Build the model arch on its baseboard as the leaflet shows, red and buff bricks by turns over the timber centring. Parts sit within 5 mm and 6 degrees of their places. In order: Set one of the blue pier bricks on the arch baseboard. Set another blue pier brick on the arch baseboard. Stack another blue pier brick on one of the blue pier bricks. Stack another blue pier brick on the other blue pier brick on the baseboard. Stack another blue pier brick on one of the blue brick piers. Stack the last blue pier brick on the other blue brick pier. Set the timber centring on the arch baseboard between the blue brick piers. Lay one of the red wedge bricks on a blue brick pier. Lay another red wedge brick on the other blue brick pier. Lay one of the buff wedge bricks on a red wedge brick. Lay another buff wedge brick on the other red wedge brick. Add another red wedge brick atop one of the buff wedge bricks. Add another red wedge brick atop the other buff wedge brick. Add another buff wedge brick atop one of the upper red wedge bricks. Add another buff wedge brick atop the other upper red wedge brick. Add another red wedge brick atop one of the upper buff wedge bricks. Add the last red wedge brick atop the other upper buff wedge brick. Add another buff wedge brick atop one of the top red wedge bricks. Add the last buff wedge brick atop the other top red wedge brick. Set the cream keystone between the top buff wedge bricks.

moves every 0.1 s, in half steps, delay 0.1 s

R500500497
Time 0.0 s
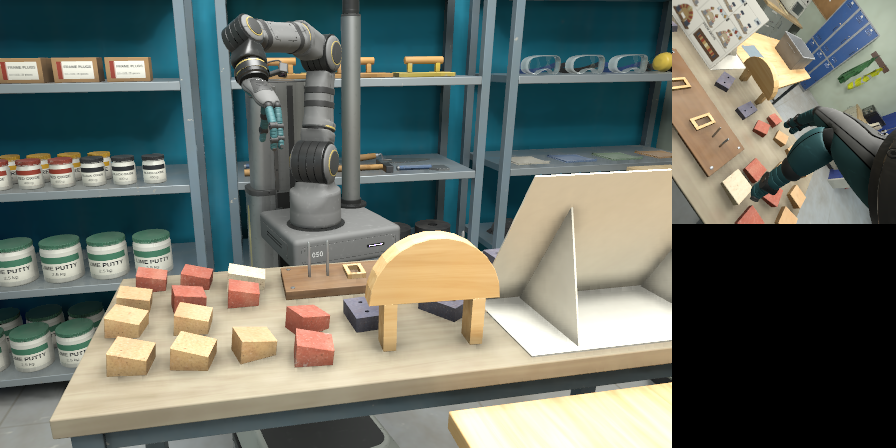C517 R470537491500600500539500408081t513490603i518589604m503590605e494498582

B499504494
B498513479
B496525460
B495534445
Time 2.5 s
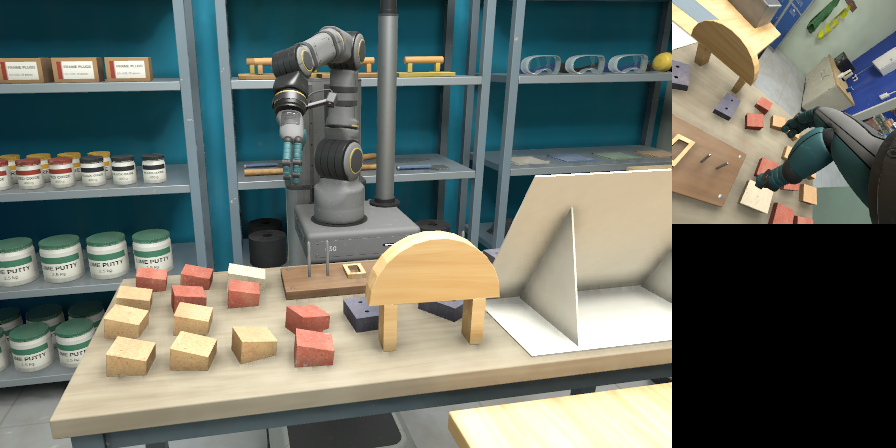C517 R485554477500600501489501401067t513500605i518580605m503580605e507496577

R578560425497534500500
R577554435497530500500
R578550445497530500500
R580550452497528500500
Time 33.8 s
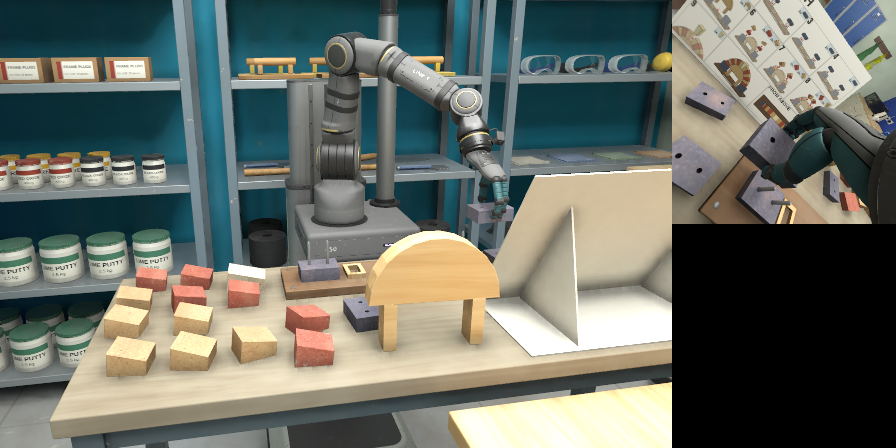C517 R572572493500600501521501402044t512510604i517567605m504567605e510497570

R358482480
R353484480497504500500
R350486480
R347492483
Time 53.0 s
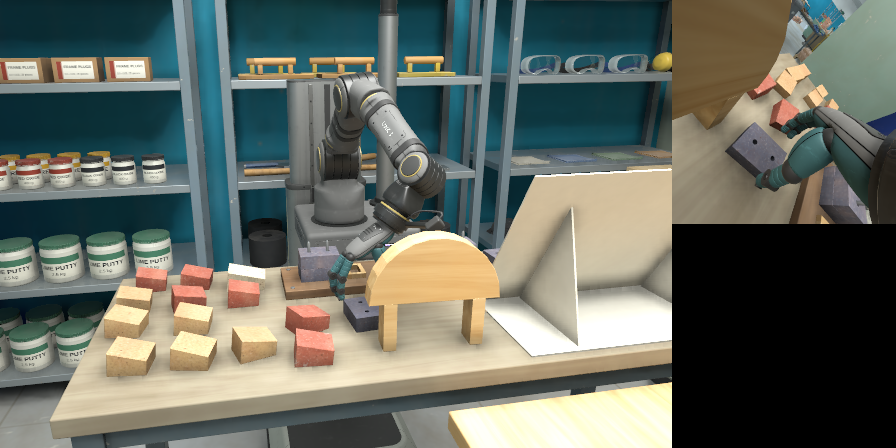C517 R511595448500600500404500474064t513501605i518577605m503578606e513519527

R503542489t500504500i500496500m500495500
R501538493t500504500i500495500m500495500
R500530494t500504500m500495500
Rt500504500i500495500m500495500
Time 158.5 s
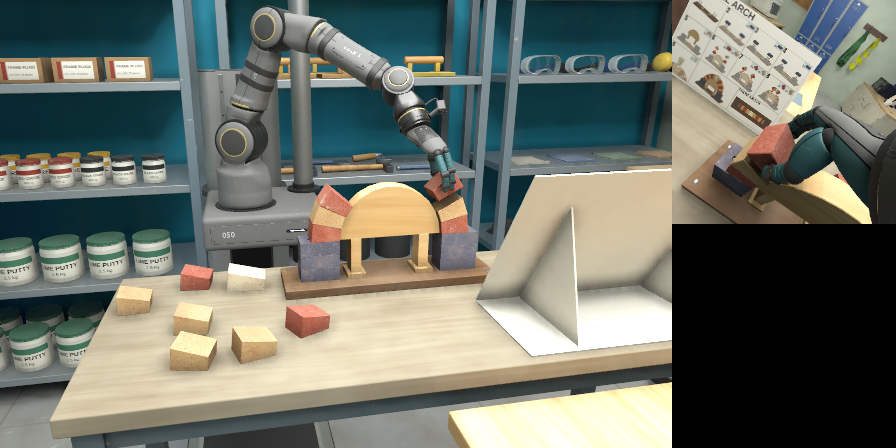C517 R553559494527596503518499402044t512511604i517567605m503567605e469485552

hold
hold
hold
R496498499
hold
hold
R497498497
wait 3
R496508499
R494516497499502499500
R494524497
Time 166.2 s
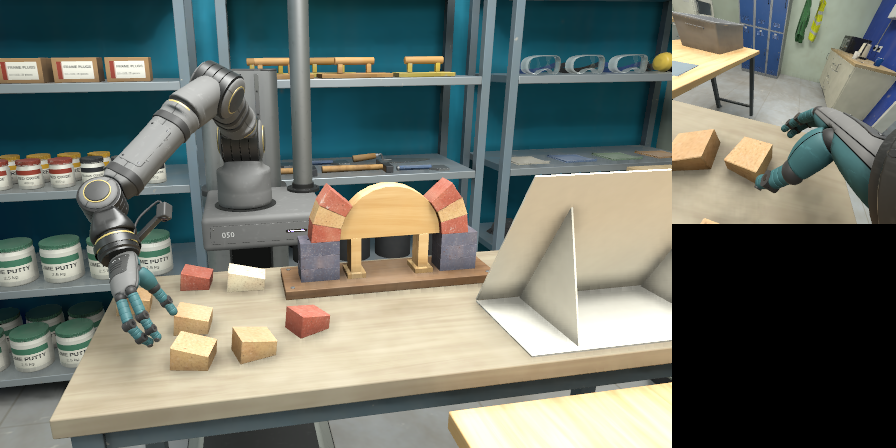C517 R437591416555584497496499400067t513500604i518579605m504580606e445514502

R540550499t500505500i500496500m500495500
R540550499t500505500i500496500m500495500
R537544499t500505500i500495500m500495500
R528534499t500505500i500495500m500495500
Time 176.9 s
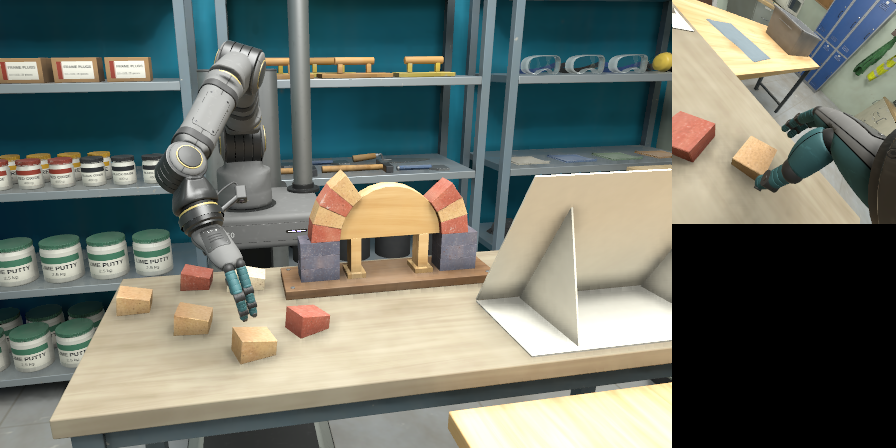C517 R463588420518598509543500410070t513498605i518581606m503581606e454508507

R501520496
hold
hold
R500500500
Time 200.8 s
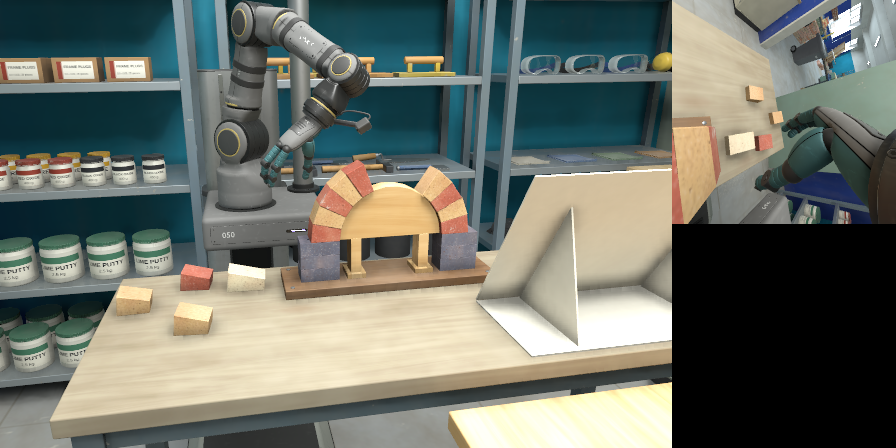C517 R477554486479594527420500440070t512498605i517581605m503581605e460483548

R411544495510600504500
R411546495510600501500
R412546496510600501500
R411546498510602498500
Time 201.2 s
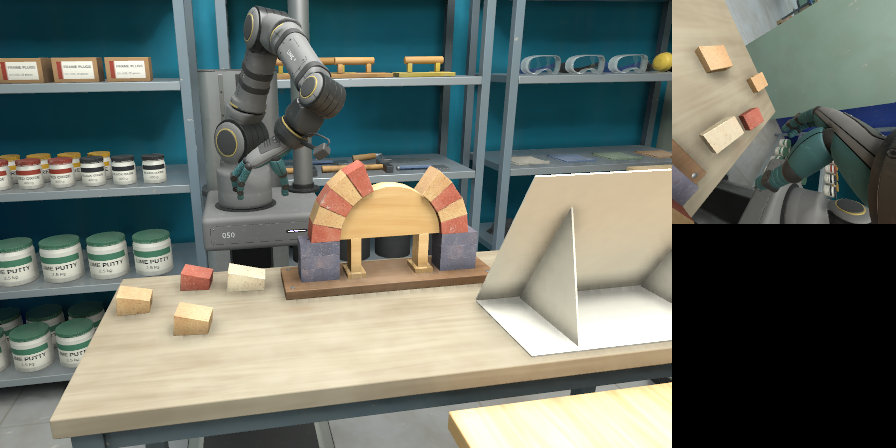C517 R463562485498592540400500495070t512498605i517581605m503581605e467488537

R411546498511602497500
R409548499510602496500
R411548498508600494500
R411548500508600494500
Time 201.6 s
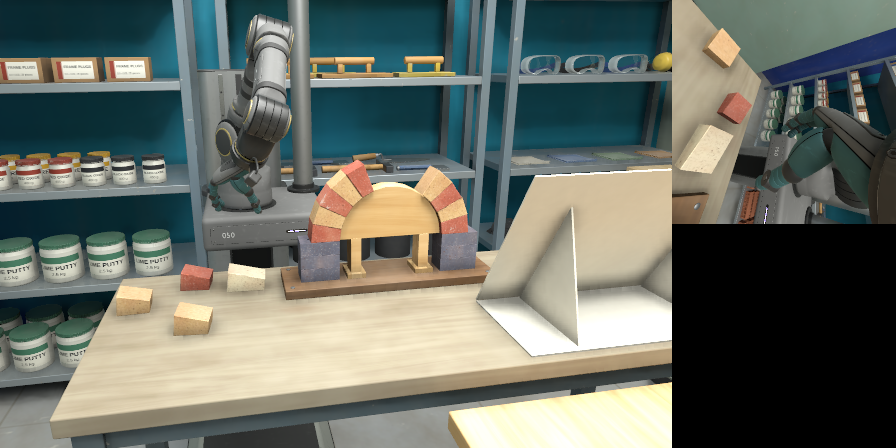C517 R451569485521589540412499547070t512498605i517581605m503581605e467494526

R411548500507600493500
R412550502505602491500
R414552503504600490500
R412558505504596490500
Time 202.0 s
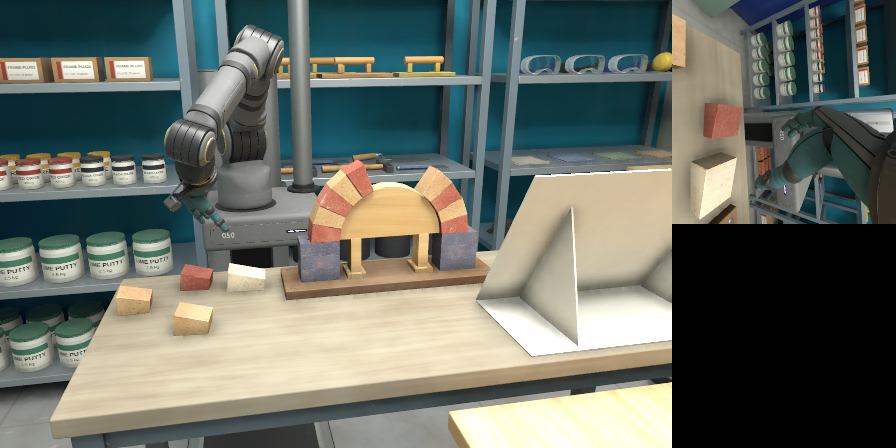C517 R439577485542587527447499585070t512498605i517581605m503581605e460500515

R414564503501588490500
R428562503501566493500
R448556502499542496500
R470544502
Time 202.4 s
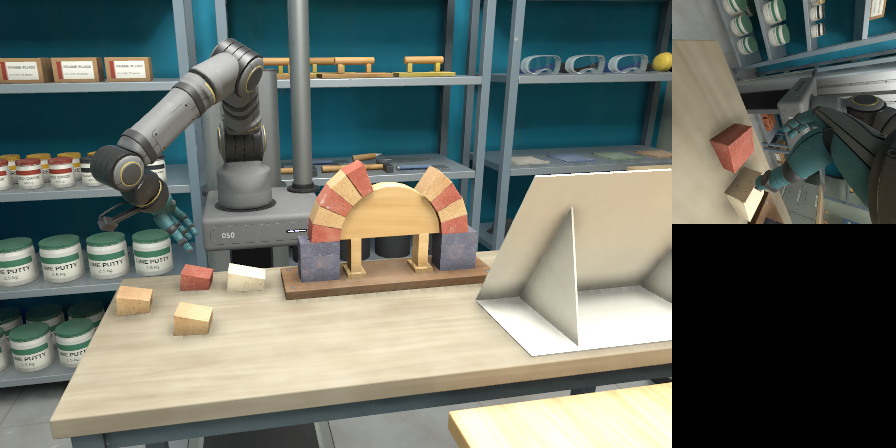C517 R427586484554584507488500599070t512498605i517581605m503581605e450507507

R487532502500508500500
R497518500
hold
hold
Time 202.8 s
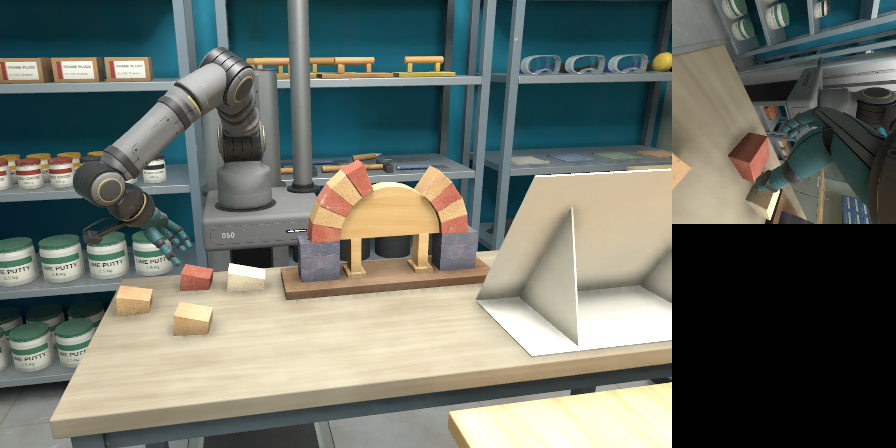C517 R425591484554584504493500600070t512498605i517581605m503581605e449509505

hold
R500500500
hold
R500500500
R501500501
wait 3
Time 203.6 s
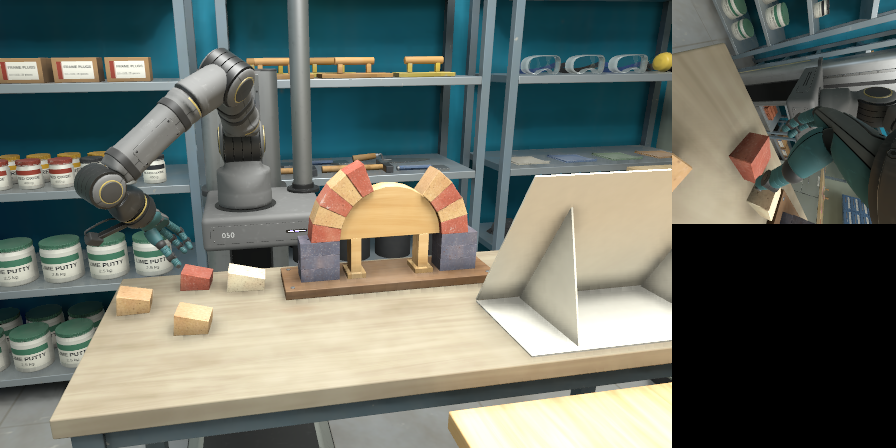C517 R425591485554584504493500600070t512498605i517581605m503581605e449509505

hold
R506512500t500504500i500495500m500495500
R511524500
R518540501i500496500m500495500
R524548501t500503500i500496500m500495500
R523550502t500503500i500495500m500495500
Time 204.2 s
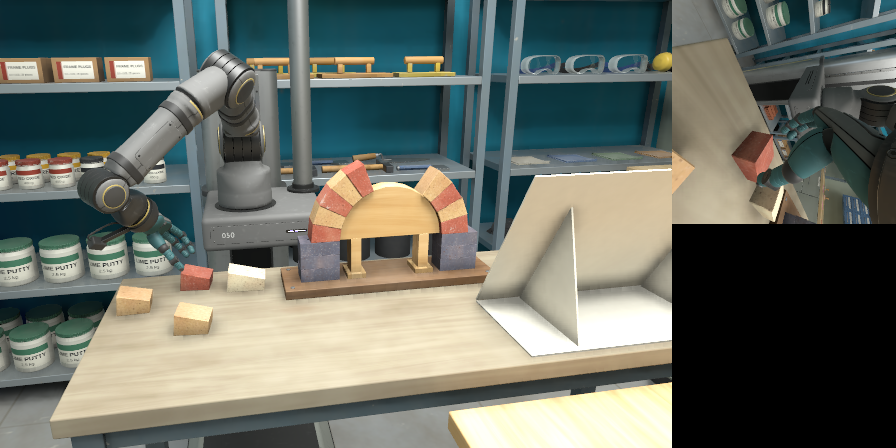C517 R426594485554584504493500600061t513502605i517576605m503576605e450510505

R520544502t500503500m500495500
R516534501t500503500i500496500m500495500
R513524501t500503500i500495500m500495500
Rt500503500i500495500m500495500
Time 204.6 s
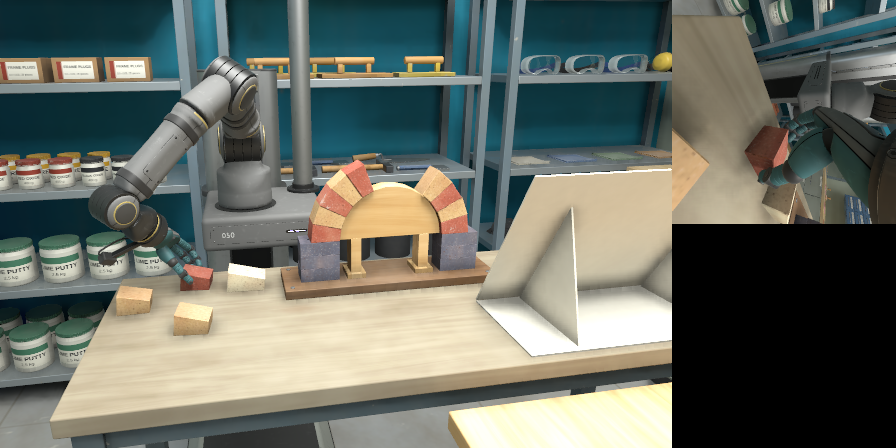C517 R430601485554584504493499600053t513505605i517571605m504570605e451513503

Rt500503500i500495500m500501500
R501504499t500500499i501500500m500501500
Rt501509499i500495499m500497499
Rt501520498i500488498m500492499
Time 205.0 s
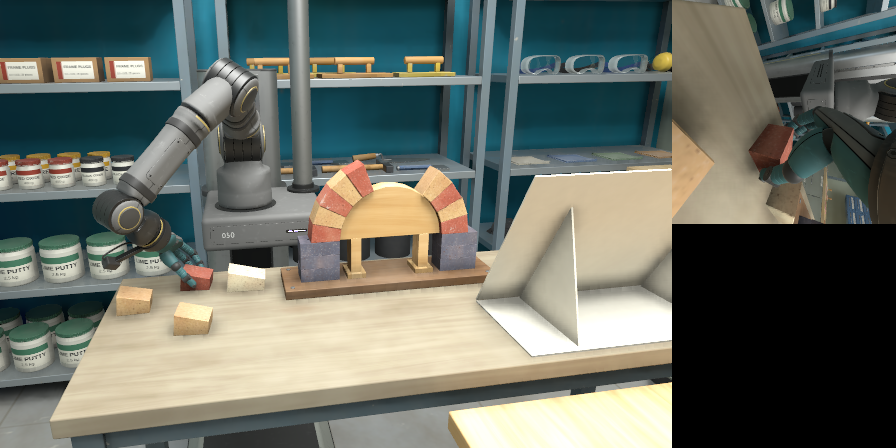C517 R431602485554584504493500600049t513507604i518568605m504569605e451514502

Rt502527495i499482496m500490498
hold
R500498500t502528494i500480496m500488498
R500488500
R500474500
R500454500
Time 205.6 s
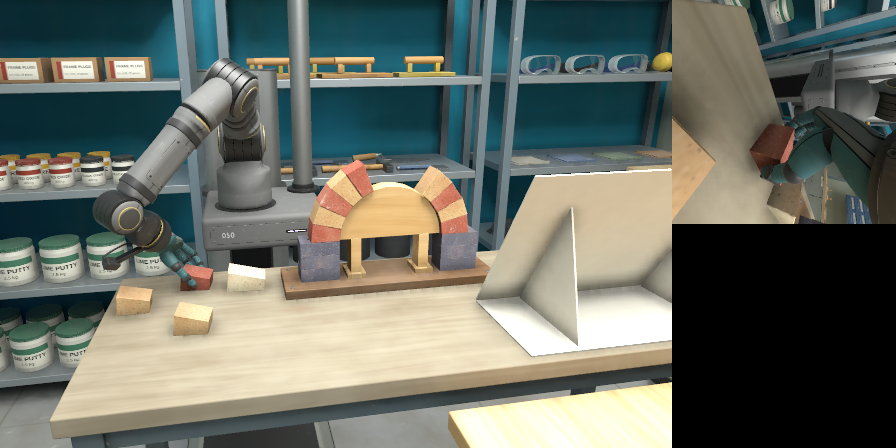C517 R431602485554584504493500600044t513509604i518566605m503566605e451513503

R500438500
R499434501
R499442499
R499460499
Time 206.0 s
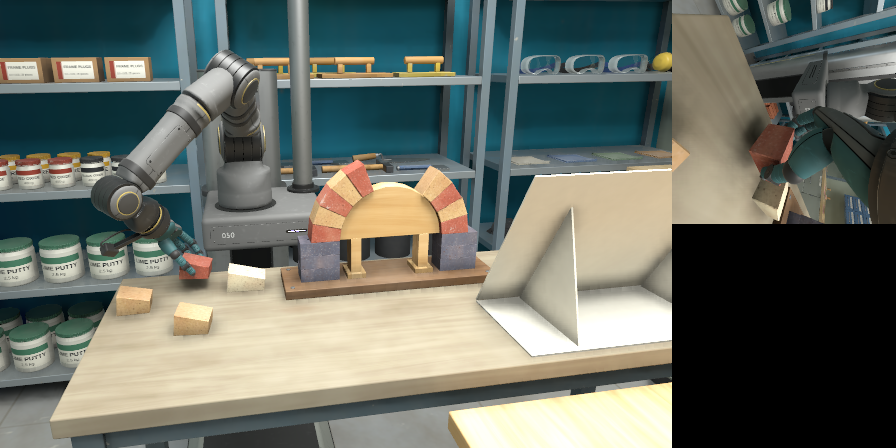C517 R431595485554584504493500600044t513509605i518565605m503566605e452509505

hold
R500490500
hold
hold
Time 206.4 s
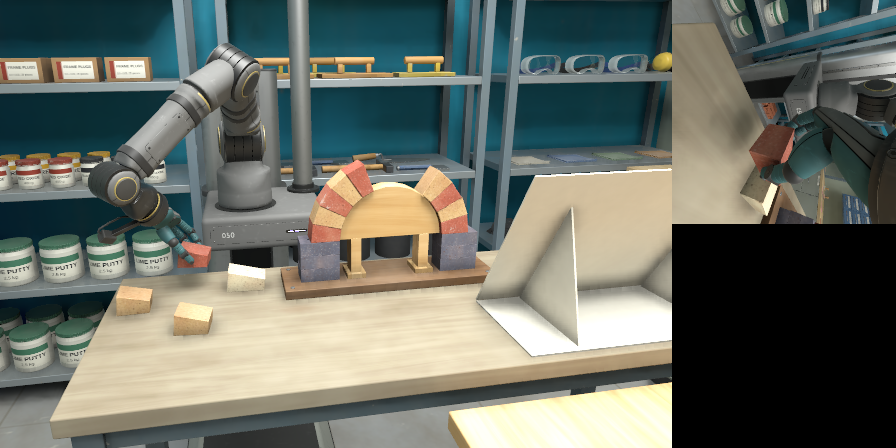C517 R431590485554584504493500600044t513509605i518565605m503566605e452507507

hold
R513484496
R529470490499496501500
R559446479499482504500
R586432469497462511500
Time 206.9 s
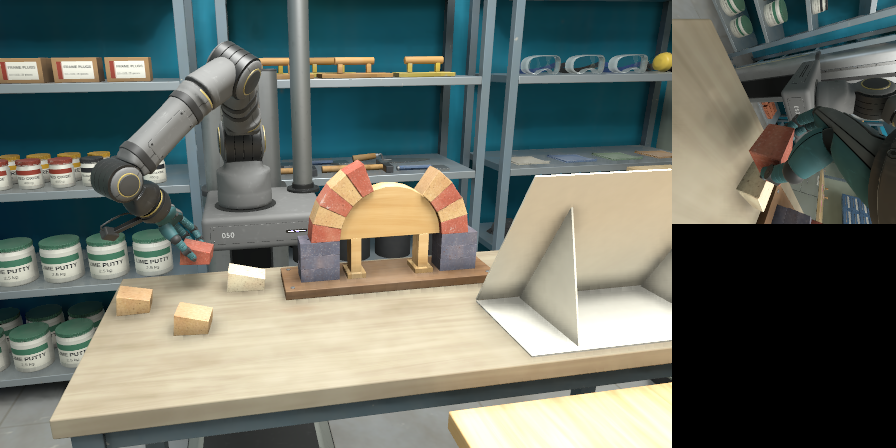C517 R433588484554584504493500600044t513509605i518565605m503566605e452506508

R604424461496438516500
R611424460492420523500
R612424461489408526500
R611426462486402526500
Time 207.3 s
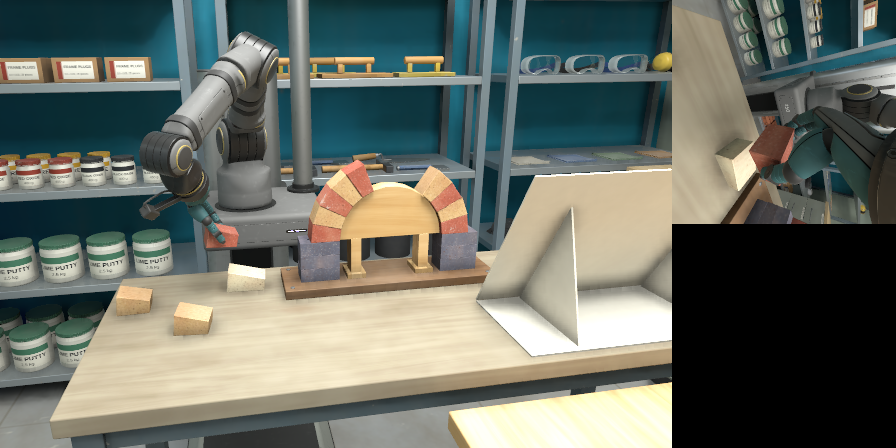C517 R449576479541589519457500590044t513509605i518565605m503566605e463500516

R610428464483400523500
R610430464479400522500
R610430467476400519500
R610430467473400516500
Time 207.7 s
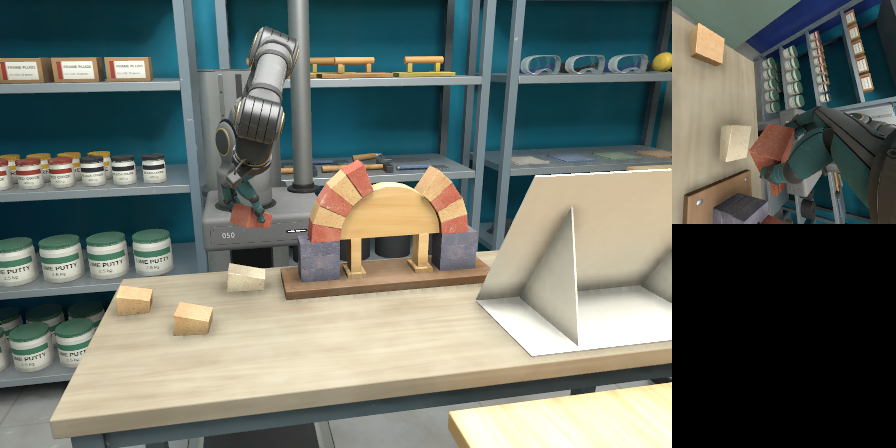C517 R465566474517595525418500557044t513509605i518565605m503566605e472498524

R610432470472398512500
R610432470472398509500
R610434472470398505500
R610434475470400502500
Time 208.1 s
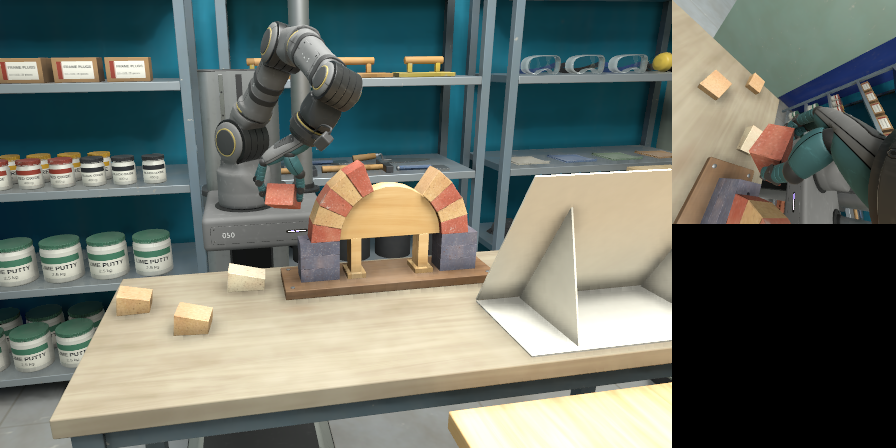C517 R481556469501599516400500508044t513509605i518565605m503566605e476494533

R609436479470400496500
R610436484472400492500
R610440489473398488500
R612442496473398485500
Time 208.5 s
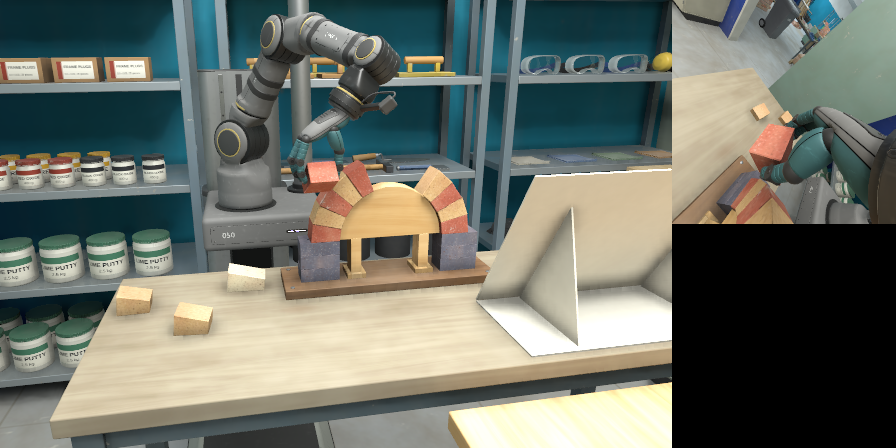C517 R497547466499600500410500457044t513509605i518565605m503566605e474490542

R612448505474398481500
R612456516477398478500
R608468532481398476500
R604480547484400473500
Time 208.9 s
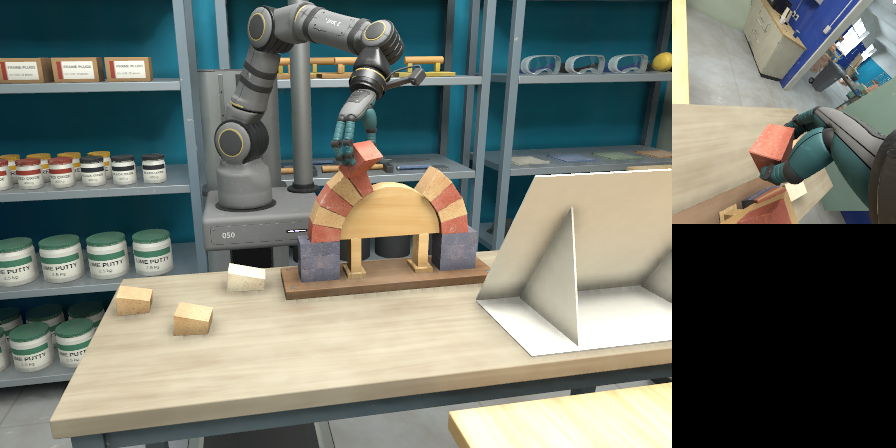C517 R513540466510599491438499421044t513509605i518565605m503566605e468486547

R593498567490400471500
R582514582492400470500
R573528595495408470500
R568538599498420473500t503529494i499482496m501489497
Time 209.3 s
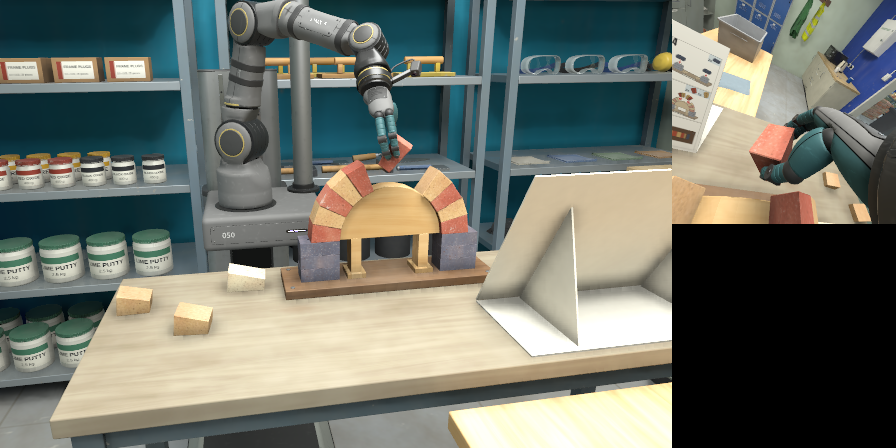C517 R529540478529596496492499400044t513509605i518565605m503566605e454481553

R558542587500444480500
R547540567503466489500
R531534540503484494500
R519526521
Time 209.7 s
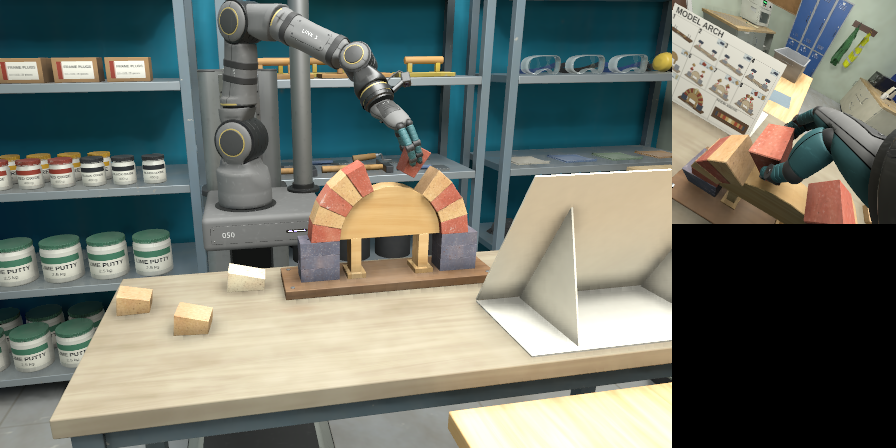C517 R538546490536593504517498401044t513509605i518565605m504566605e451481555

R509516508
hold
hold
hold
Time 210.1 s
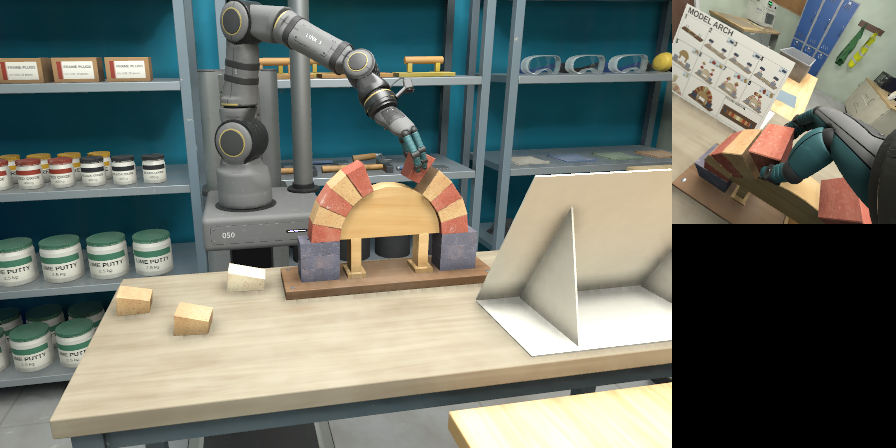C517 R539548491537593505517499402044t513509605i518565605m504566605e452481555

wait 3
R497498497
hold
hold
R500508497
R501516499500498500500
R504522499
R506522500
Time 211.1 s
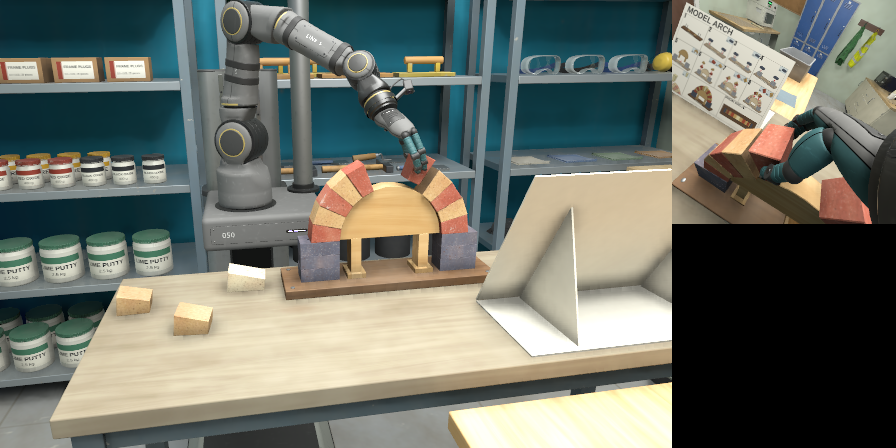C517 R539550491537593505518499402044t513509605i518565605m504566605e453481554

R508518500
R506514500
hold
R501502499
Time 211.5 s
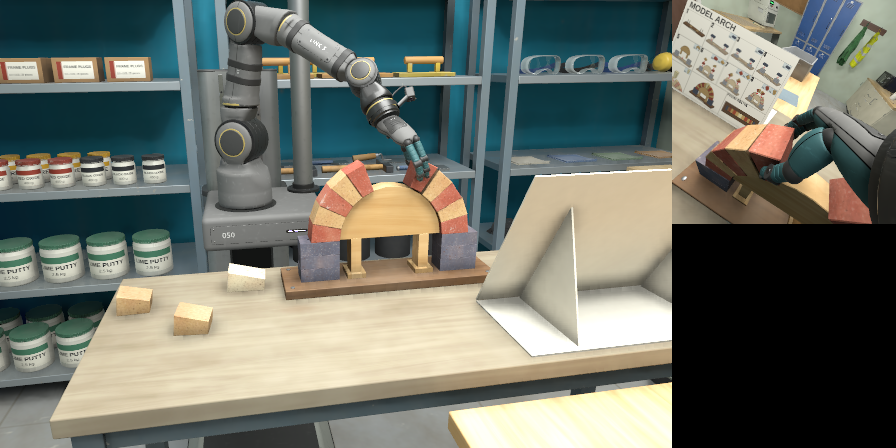C517 R540553491537593506518499402044t513509605i518565605m504566605e455482554

hold
hold
hold
hold
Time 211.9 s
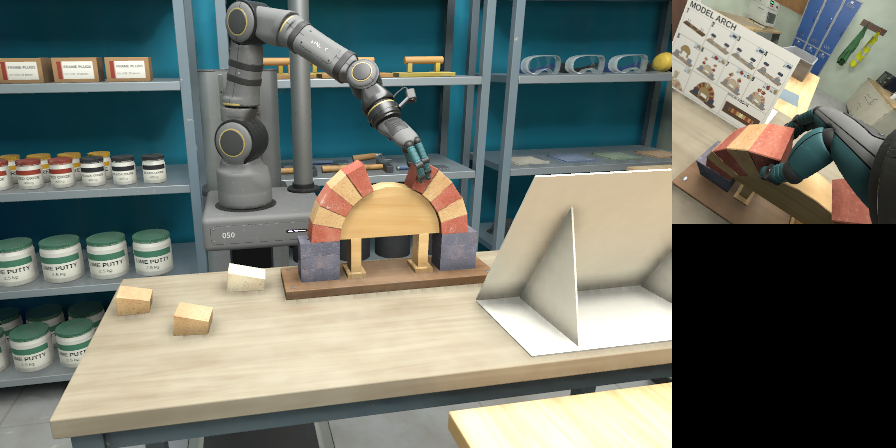C517 R541553491537593506518499402044t513509605i518565605m504566605e455482554

R497500500t501515499i499491499m500494499
Rt501500500i500499500m500499500
Rt500499500i500501500m500501500
R499494499t500499500i500502500m500502500
R497480497t500499500i500502500m500503500
R494464497t500498500i500503500m500503500
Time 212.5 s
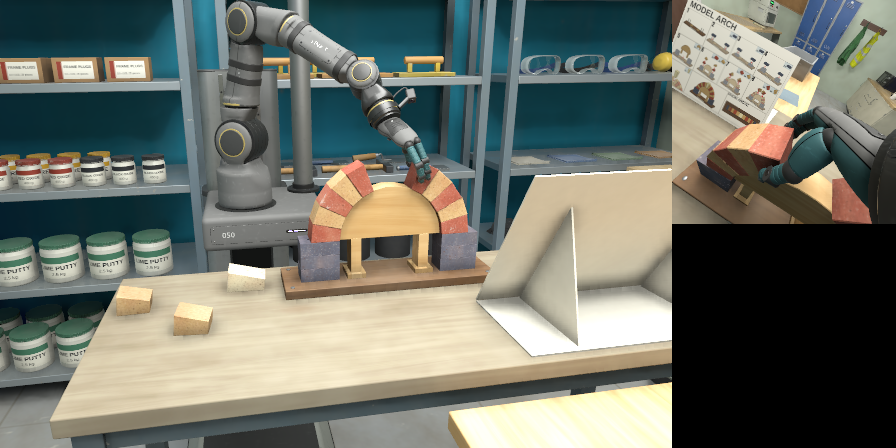C517 R541553491537593506518499402050t513506605i518568605m504568605e455482554

R491446497t500494500i500508500m500508500
R490436493t500491499i500512500m500512500
R475440468t499493500
R461454437t500497500
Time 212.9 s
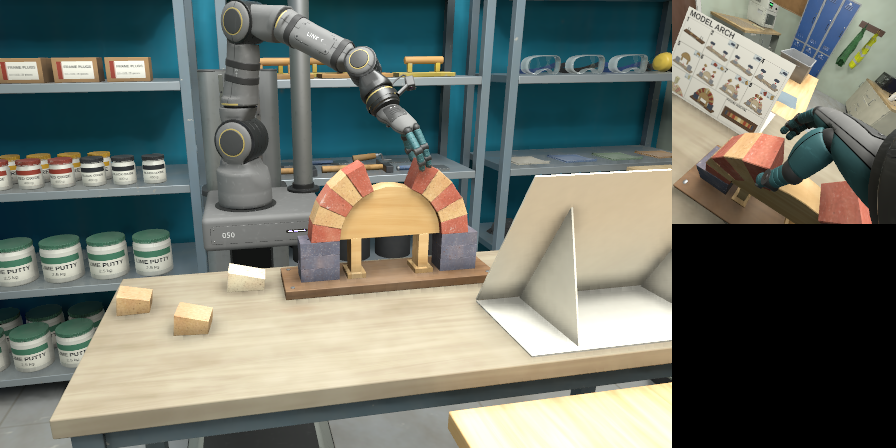C517 R540545490537593505518499402069t513498604i518579605m504579606e452481555

R447486405500502500500
R438518385t500501500
R432542377500504500500
R427558377
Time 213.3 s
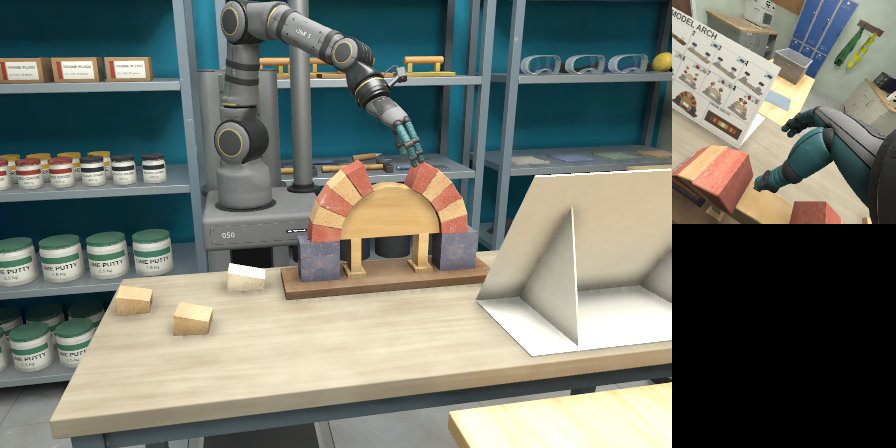C517 R532545476537593506517499402070t513498605i518580605m504581605e454482552

R417564384499504499500
R406566393499504499500
R392564405499506499500
R382564415
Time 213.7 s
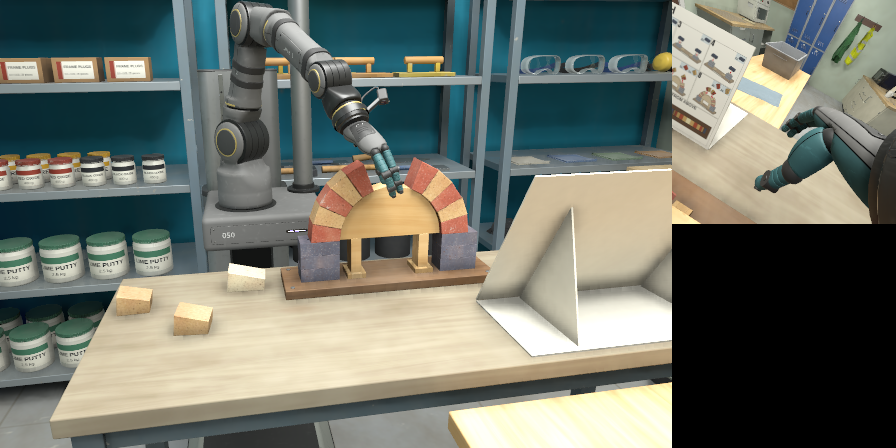C517 R519554459537593505516499401070t513498605i518580605m504581605e458483545

R373560428
R367560439500504500500e482508458
R362556450500504500500
R359552459500504500500
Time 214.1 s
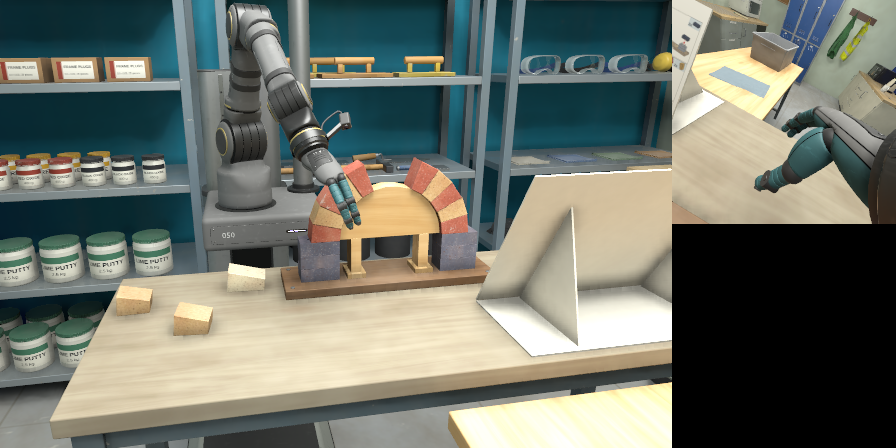C517 R500563449537593505513499401070t513498605i518580605m504581605e456485539

R355550466499504499500
R354548473501504499500
R352546477
R351544485500504500500
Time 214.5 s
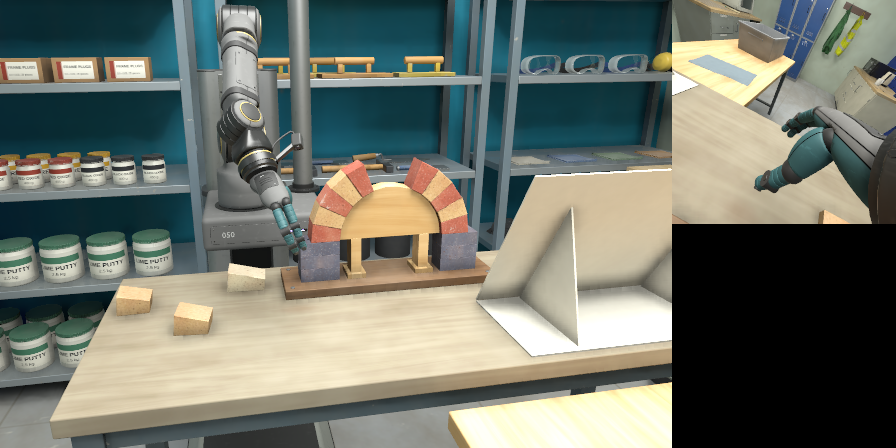C517 R479571444538592504511500401070t513498605i518580605m504581605e451486533

R351544487500504500500
R351544490
R351546490500504500500
R353548492
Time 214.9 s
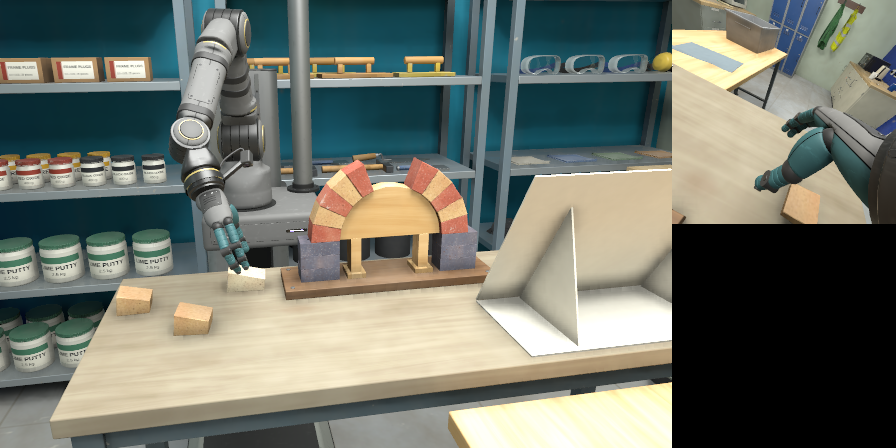C517 R457577442538592503510500400070t513498605i518580605m504581605e445488528

R358552491501504499500
R370554494
R397554495e465538453
R426548496
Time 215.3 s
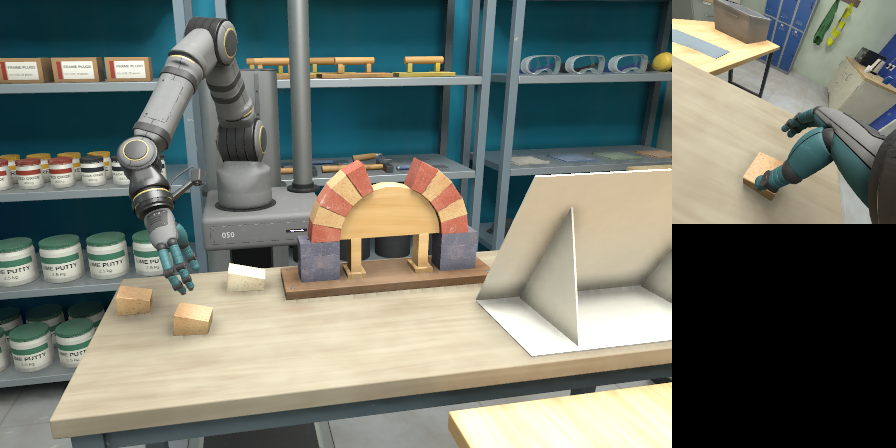C517 R437585441539592503508500400070t513498605i518580605m504581605e438494521

R460538498
R484528499
R497516500
hold
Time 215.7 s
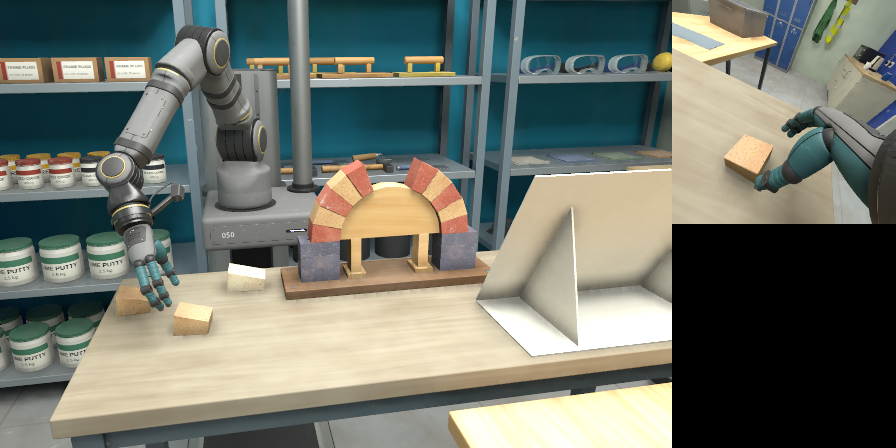C517 R432590441539592503508500400070t513498605i518580605m504581605e436497517

hold
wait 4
R501500501
hold
hold
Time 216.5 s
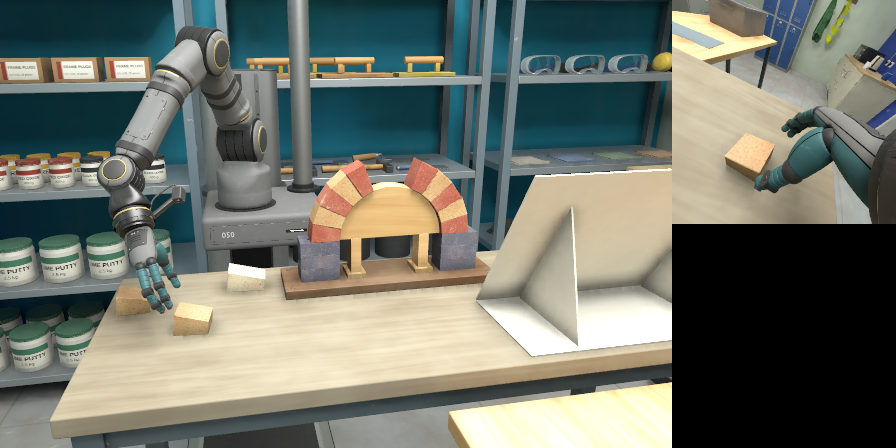C517 R433591441539592503508500400070t513498605i518580605m504581605e436497517

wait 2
R506512500t500505500i500495500m499495500
R516524501
R526540502t500504500i500495500m500495500
R531548502t500504500i500495500m500495500
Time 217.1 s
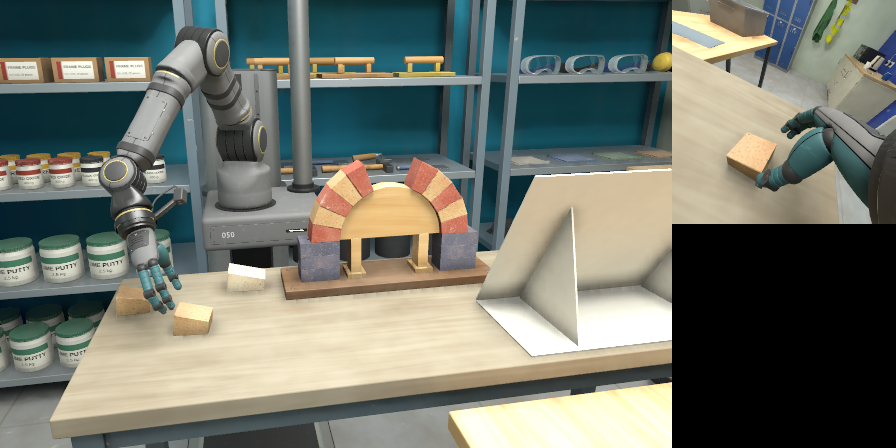C517 R434593441539592503508500400061t513502605i518576605m503577605e436497516

R531548502t500504500i500495500m500495500
R526544502t500504500i500495500m500495500
R521534501t500504500i500495500m500495500
R516526501t500504500i500495500m500495500
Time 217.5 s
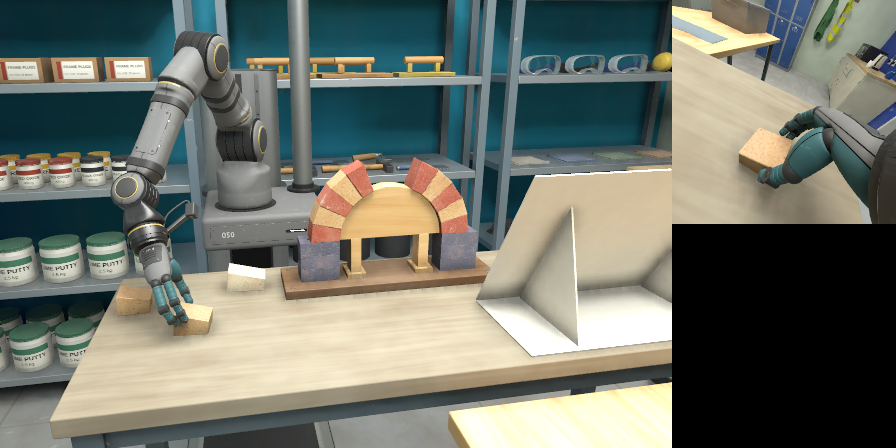C517 R438600441539592503508500400051t513506605i518570605m503571605e436500513

Rt500504500i501500500m500495500
Rt500499500i500499500m500499500
Rt500510499i500493499m500497499
Rt501520497i499486498m500493498
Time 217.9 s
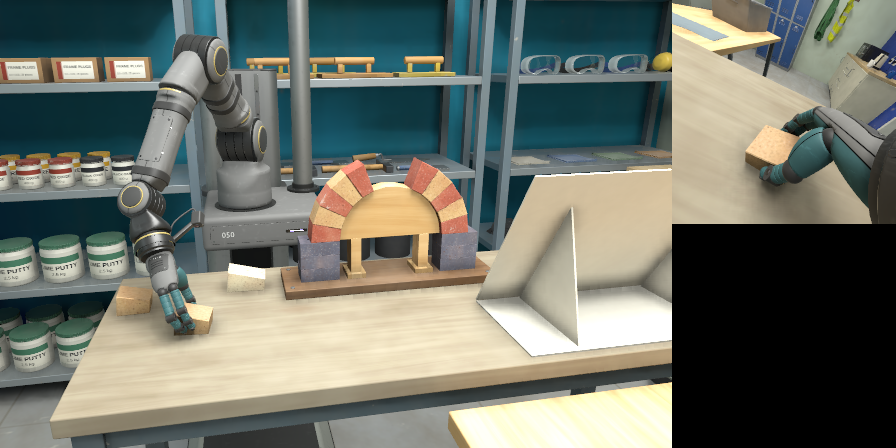C517 R440602441539592503508500400048t513508605i518569605m503568606e436501513

Rt502528495i499482497m500490498
R500498500
R500488500t502528494i500481497m501489498
R500476500
R500454500i500481496
R499438499
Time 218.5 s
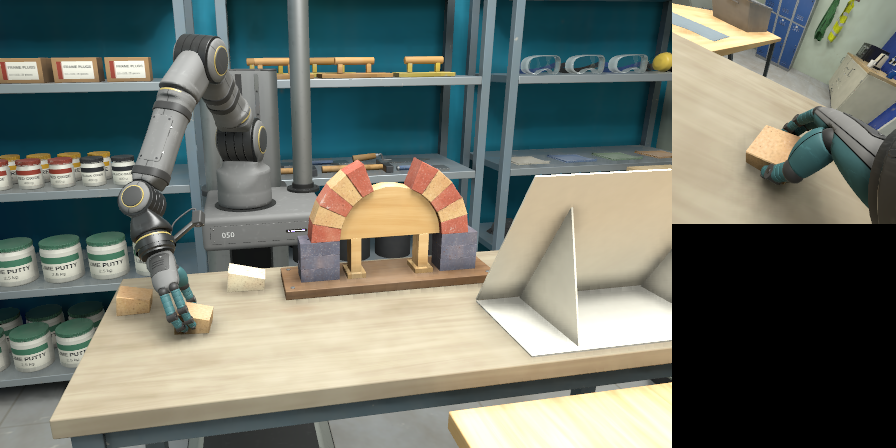C517 R440601441539592503508500400044t513510605i518567605m504567605e437499514

R497434500
R497442500
R500460500
hold
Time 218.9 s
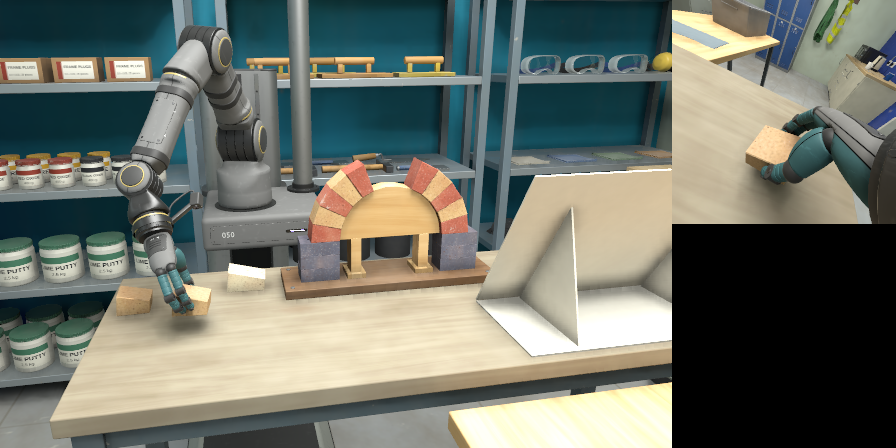C517 R440592441539592503508500400044t513510605i518566605m504567605e438496518

hold
hold
Rt503529493
hold
R500496500
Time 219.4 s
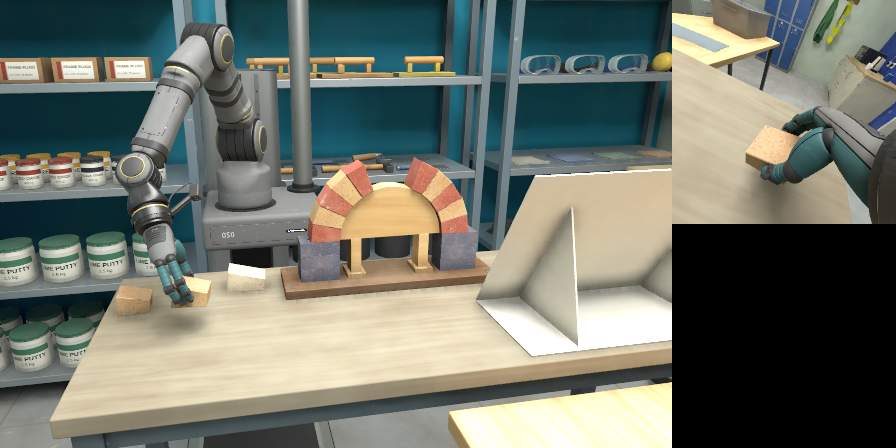C517 R440590441539592503508500400044t513510605i518566605m504567605e438495519

R509484505
R523466514499500501500
R547442526497500509500
R570424540498500517500
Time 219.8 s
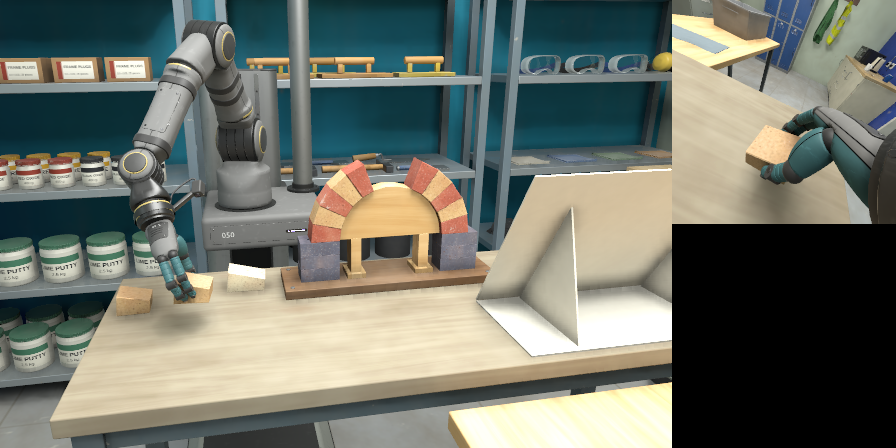C517 R441587442539592503508500400044t513510605i518566605m504567605e439494520

R586414546498498528500
R590414551498498534500
R582422545498498534500t504529493
R570434537498498531500
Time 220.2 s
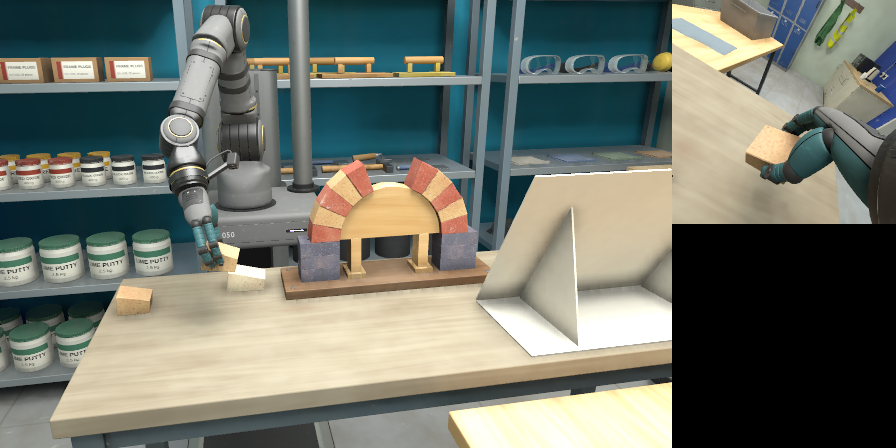C517 R453576449526597502508500400044t513510605i518566605m504567605e445485534

R559444529498498526500
R551452524498498523500
R547456523498498520500
R547458523499498521500
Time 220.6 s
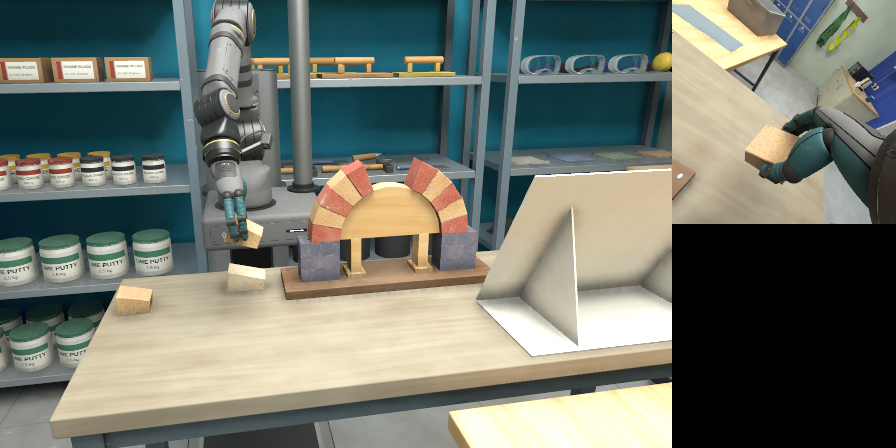C517 R463567455511599501509500400044t515510605i518566605m504567605e447481548

R550454526498498523500
R560448530498500528500
R574436538496500535500
R589424546495498543500
